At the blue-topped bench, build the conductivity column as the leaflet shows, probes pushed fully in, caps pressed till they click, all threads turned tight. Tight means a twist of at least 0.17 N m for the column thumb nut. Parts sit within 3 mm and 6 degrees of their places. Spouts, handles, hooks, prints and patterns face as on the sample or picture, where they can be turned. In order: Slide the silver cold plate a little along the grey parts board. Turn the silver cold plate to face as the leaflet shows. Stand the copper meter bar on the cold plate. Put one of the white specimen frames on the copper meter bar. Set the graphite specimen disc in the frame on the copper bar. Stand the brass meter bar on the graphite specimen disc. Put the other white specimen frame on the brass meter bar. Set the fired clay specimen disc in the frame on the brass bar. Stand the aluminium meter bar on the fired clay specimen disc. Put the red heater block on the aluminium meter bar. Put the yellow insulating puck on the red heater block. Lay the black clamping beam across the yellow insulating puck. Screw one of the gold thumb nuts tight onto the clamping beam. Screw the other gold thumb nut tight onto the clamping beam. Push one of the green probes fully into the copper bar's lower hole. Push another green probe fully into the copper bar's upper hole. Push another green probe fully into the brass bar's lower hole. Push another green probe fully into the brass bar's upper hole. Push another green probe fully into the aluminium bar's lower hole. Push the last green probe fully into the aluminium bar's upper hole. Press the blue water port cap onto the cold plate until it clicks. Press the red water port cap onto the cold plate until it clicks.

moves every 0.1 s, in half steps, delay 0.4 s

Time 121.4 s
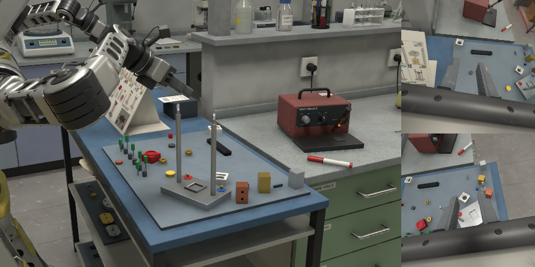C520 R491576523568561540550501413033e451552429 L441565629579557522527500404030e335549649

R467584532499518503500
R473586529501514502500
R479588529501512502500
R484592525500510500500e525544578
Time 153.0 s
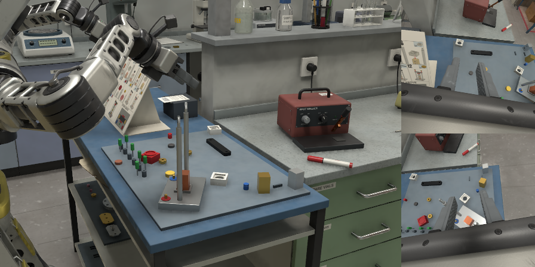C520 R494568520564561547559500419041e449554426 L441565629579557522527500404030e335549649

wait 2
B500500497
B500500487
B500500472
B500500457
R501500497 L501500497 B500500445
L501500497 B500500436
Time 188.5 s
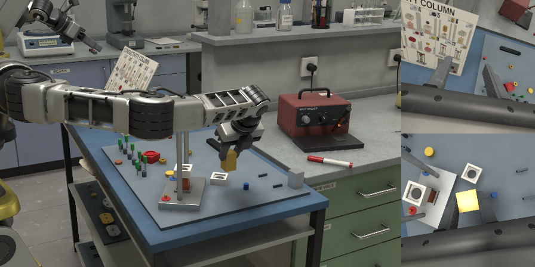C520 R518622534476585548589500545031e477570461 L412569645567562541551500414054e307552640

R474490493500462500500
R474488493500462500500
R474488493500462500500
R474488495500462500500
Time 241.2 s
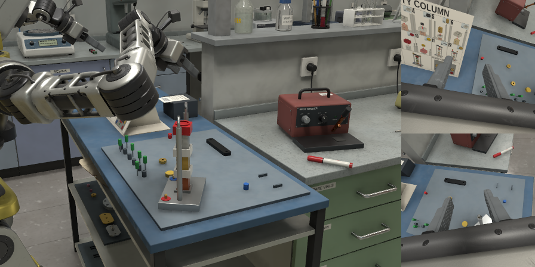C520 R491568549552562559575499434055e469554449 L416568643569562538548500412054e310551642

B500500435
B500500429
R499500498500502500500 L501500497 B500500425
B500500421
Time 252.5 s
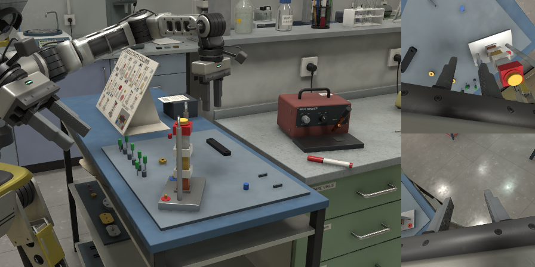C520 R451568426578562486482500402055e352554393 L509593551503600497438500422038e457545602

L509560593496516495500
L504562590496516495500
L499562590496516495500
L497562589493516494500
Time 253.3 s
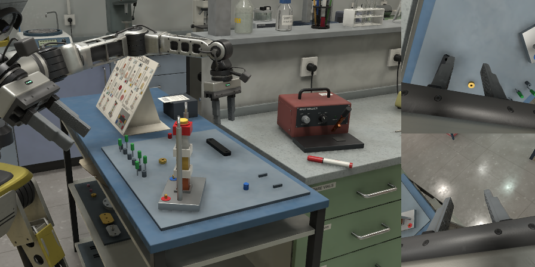C520 R451568426578562486482500402055e352554393 L518617589507599490422500437046e448559620

L488550577491516493500
L491538557492514495500
L494524536494510496500
L496512518497506497500
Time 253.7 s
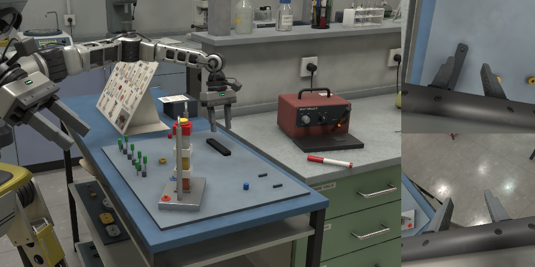C520 R451568426578562486482500402055e352554393 L516630609510598482414499448046e441565628

L496504508
hold
hold
L501510497
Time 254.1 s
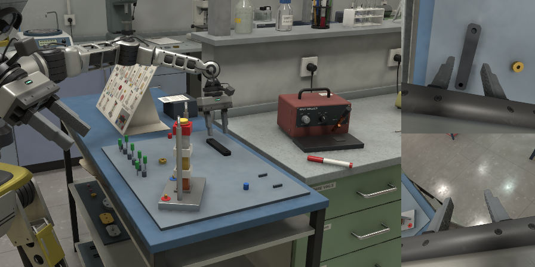C520 R451568426578562486482500402055e352554393 L514637619512596476410500456046e438568631

L502520495
L504532492
L504538492
L504538494500502500500
L504530494e517502489
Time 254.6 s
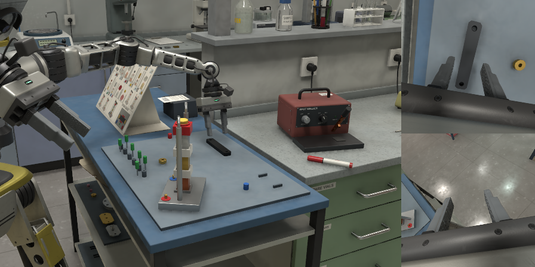C520 R451568426578562486482500402055e352554393 L514638620512596475410500457046e437569631

L502520495
L501510497
hold
L500502500
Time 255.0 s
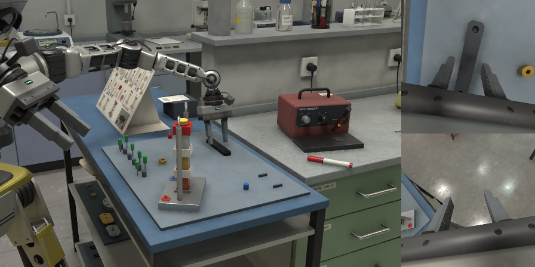C520 R451568426578562486482500402055e352554393 L515646618512596475410500457046e440571629

L500500500500500500474
hold
hold
hold
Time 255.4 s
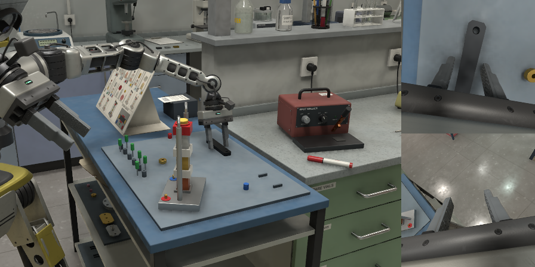C520 R451568426578562486482500402055e352554393 L515649618512596475409500458046e441571628

L500500500500500500492
hold
hold
L500494500
L500486500
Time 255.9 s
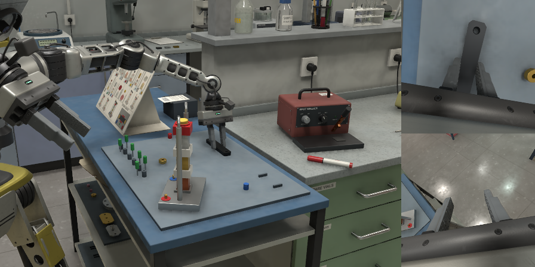C520 R451568426578562486482500402055e352554393 L515649618512596475409500458026e441571628

L502468493
L502452482500502500500
L503436467500504500500
L502424454500506500500
L501416440500508500500
L498416432500508500500
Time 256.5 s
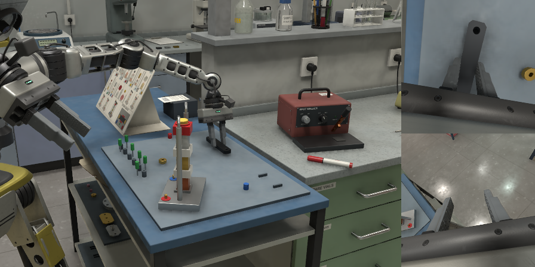C520 R451568426577562486482500402055e352554393 L515646617512596475409500458026e440570628

L494418427501510502500
L491418424499510503500
L488420421498510501500
L483424421500512500500
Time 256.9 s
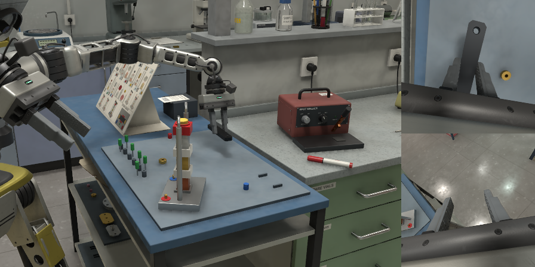C520 R451568426578562486482500402055e352554393 L516630608511596475408500461026e439566630

L479426420500514500500e513472484
L474428420500514500500e515468482
L469432418500516500500
L465436417500516500500
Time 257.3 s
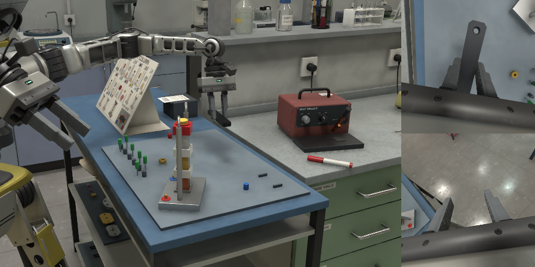C520 R451568426577562486482500402055e352554393 L514613592508596474405500468026e441562628

L458440417498518501500
L452446418498520501500
L445454416500520500500
L441462415500520500500e515472473
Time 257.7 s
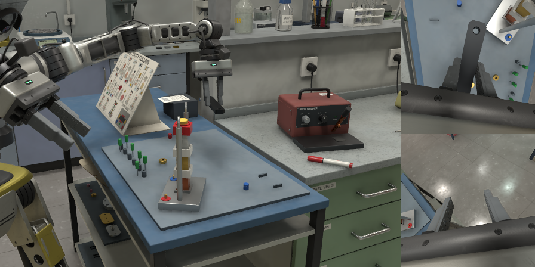C520 R451568426577562486482500402055e352554393 L509597574506596474402500479026e444556624

L436472415499520503500e514472474
L434482416499520503500
L439492422498518501500
L446498435500514500500
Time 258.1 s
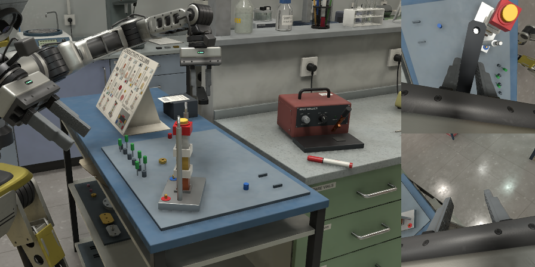C520 R451568426577562486482500402055e352554393 L499586556502596473400500492026e447551619

L462500455500508500500
L476502470498504501500
L491502486498502501500
hold
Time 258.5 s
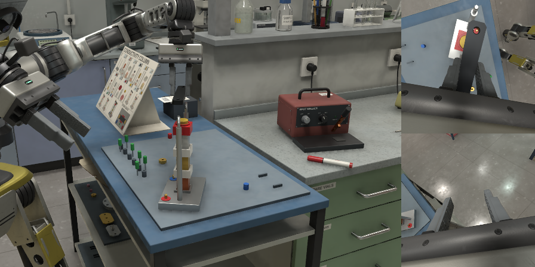C520 R451568426578562486482500402055e352554393 L485581538498596473400500507026e451546613

hold
hold
L506500500
L516502498
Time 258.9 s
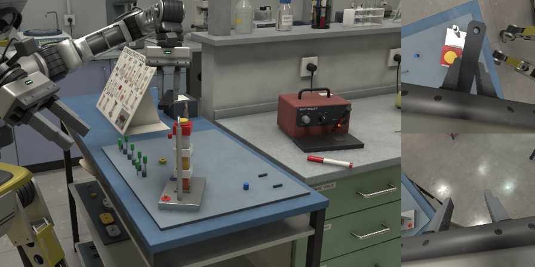C520 R451568426577562486482500402055e352554393 L479582531497596473401500511026e452545610

L528508496
L537510495
L535512496499502498500
L526516495
L514518497e502500495
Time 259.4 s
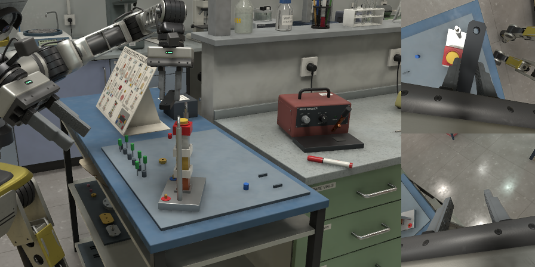C520 R451568426578562486482500402055e352554393 L481582531497596473401500511026e453545609

L504518500
L500520500
L500524500
L500526500
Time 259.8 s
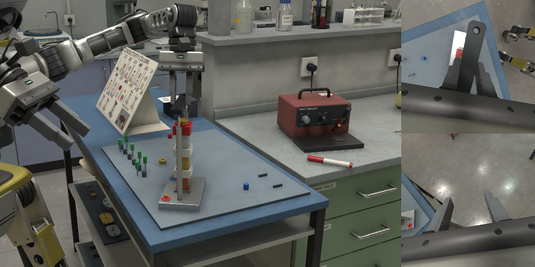C520 R451568426578562486482500402055e352554393 L488585530497596473401500512026e455546606

L500524500
L501518502
L500510500
L500504500
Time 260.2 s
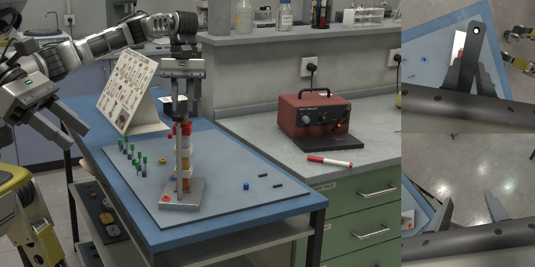C520 R451568426578562486482500402055e352554393 L488590530497596473401500512026e455547607

hold
hold
L500504500502500499511
hold
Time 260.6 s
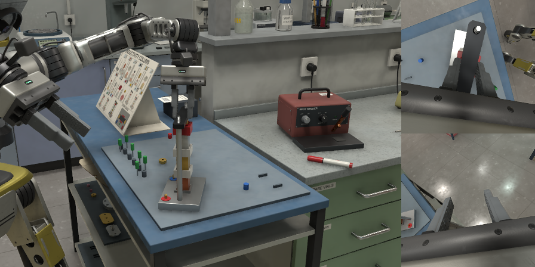C520 R451568426578562486482500402055e352554393 L488593530497596472401500512026e455549608

hold
hold
L500496500
L501490502
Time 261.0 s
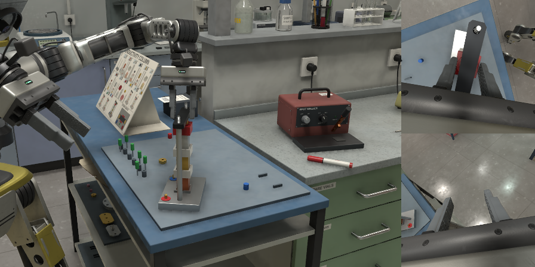C520 R451568426578562486482500402055e352554393 L488594530497596472401500512037e455549608

L494480502
L487470505
L476462505
L465458504501498502500
L463464503
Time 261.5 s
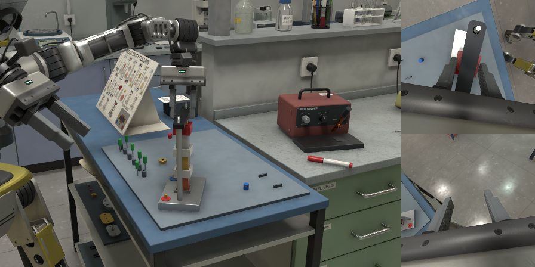C520 R451568426578562486482500402055e352554393 L488593530497596473401501512037e455549607

L471476502
L484488502
L494494500
hold
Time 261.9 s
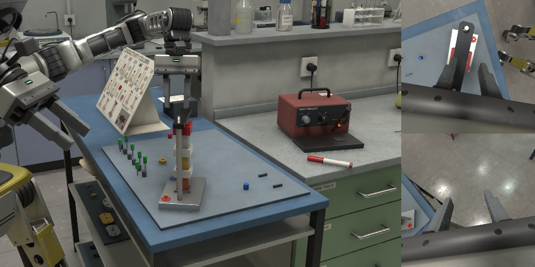C520 R451568426578562486482500402055e352554393 L484586531497596473401500511037e453546609

hold
hold
B500500505
B500500518
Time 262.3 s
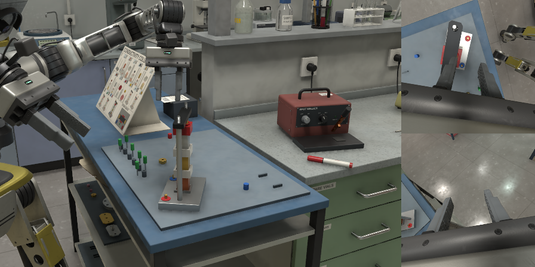C520 R451568426578562486482500402055e352554393 L479582531497596473401500511037e452545610

R501500502 L501500502 B500500535
B500500550
R503500503 L501500504 B500500560
B500500563
B500500558
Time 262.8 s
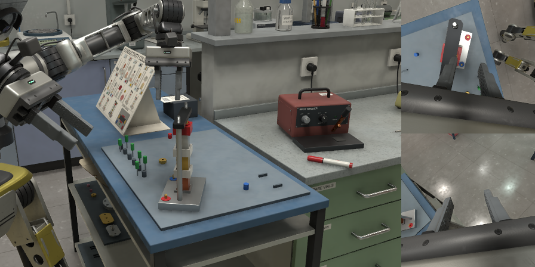C520 R453568427578562488484500401055e355554393 L479582534497596473400500509037e451545612

B500500548
B500500532
R499500498 B500500514
R497500497 L500500496
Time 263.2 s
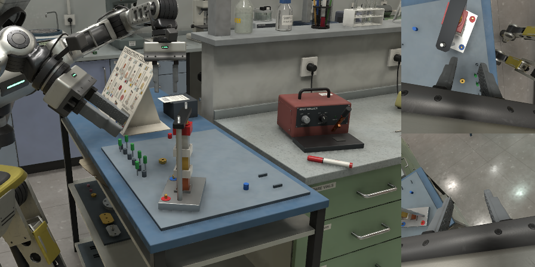C520 R468568444579562501501500400055e377554394 L476582554502596473400500492037e434545626

hold
hold
hold
L503510507
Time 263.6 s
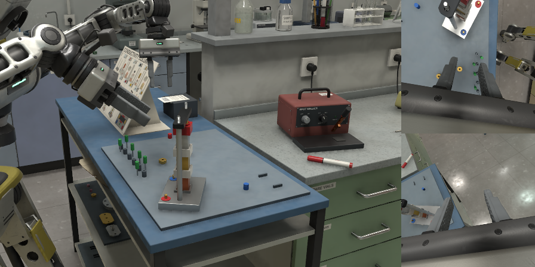C520 R476568456578562509511499401055e390554396 L472582565505596473402500482037e423545633

L506522515503502501505
L512540527507502502500
L519558540509502501500
L522574554509502501500
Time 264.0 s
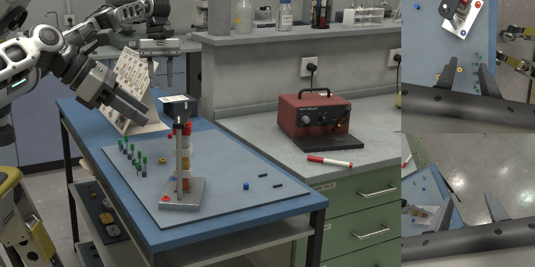C520 R475568455578562509511500401055e389554396 L472582564505596473402500482037e424545632

L525582561511504500500
L528586562513504501500
L527588560513504501500e498522507
L527588560513504501500
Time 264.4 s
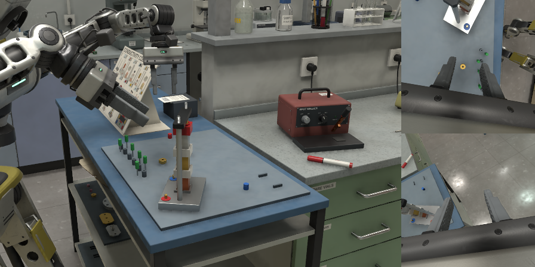C520 R475568455578562509511500401055e389554396 L475590570503597477401499483042e424549634

L526586563513504500500
L525586561513504500500
L527584560513502501500
L525578555511502502500
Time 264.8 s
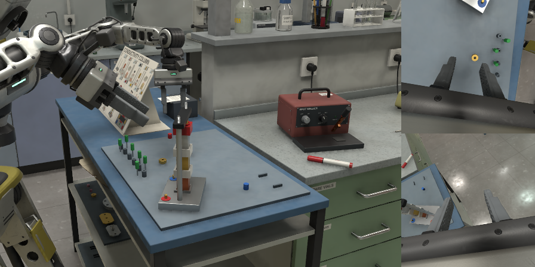C520 R475568455578562509511500401055e389554396 L480609583502599485401500486042e423555636

L521566545509502501500
L514546533506502500500
L510526520504502499500
L503512509
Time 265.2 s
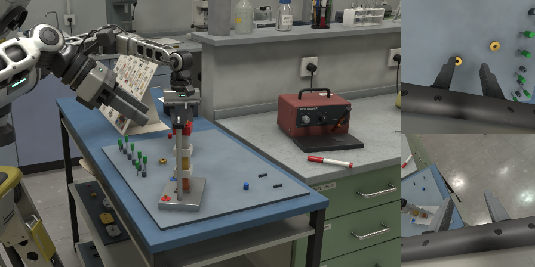C520 R475568455578562509511500401055e389554396 L486627596500600495401500489042e425561636

L501504502502500499500
L500500500
hold
hold
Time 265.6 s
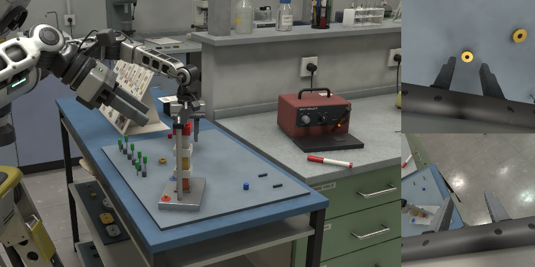C520 R475568455578562509511500401055e389554396 L489638604500600499400500490042e427565634

hold
L500508500500502500500
L500518500
L500530500500504500500
L500538500499506498500
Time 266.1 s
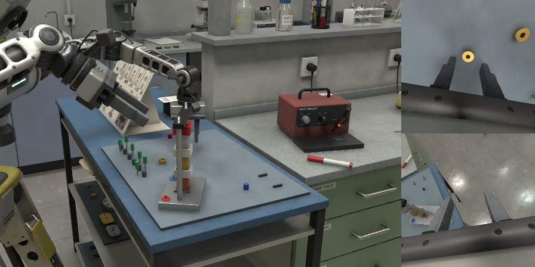C520 R475568455578562509511500401055e389554396 L489638604500600500400500490042e427565634

L500538500499506498500e506508493
L499530498
L501518497
L500512500
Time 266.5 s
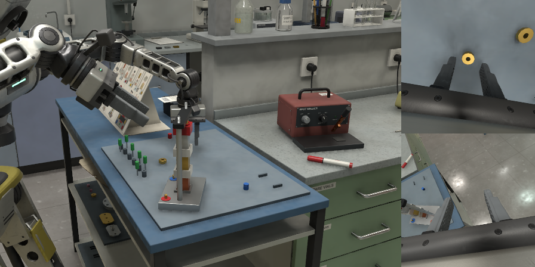C520 R475568455578562509511500401055e389554396 L489642604500600500400500492042e427566634

hold
hold
L500500500500500500476
hold
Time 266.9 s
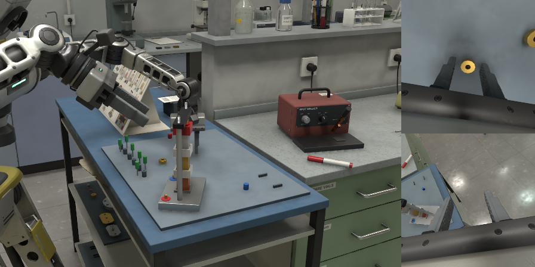C520 R475568455578562509511500401055e389554396 L489648604501600500400501495042e428568633

hold
hold
hold
L500500500500500500492
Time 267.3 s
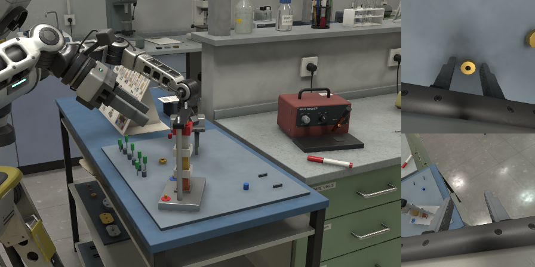C520 R475568455578562509511500401055e389554396 L489649604501600500400501495037e428568633

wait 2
L500494500
L500486500
L500470494
L501454485
L501438470498498501500
L500426455498496501500
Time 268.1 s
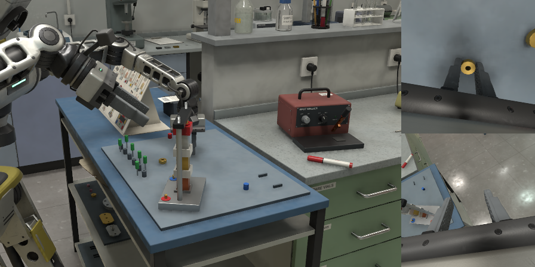C520 R475568455578562509511500401055e389554396 L489649604501600500400501495024e428568633

L500418442498496501500
L499416434500496500500
L499418430501496502500
L499420428501496502500e525460465
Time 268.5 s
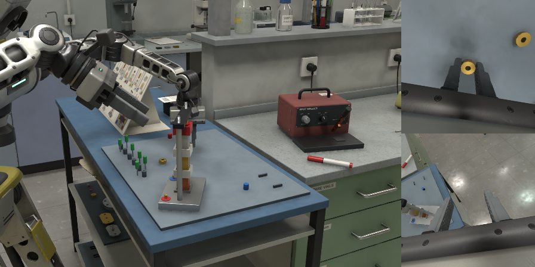C520 R475568455578562509511500401055e389554396 L489640601501600499400501494024e428565633

L500422425e526458460
L500422425500498500500e523460459
L500424425500496500500e524462455
L499422423
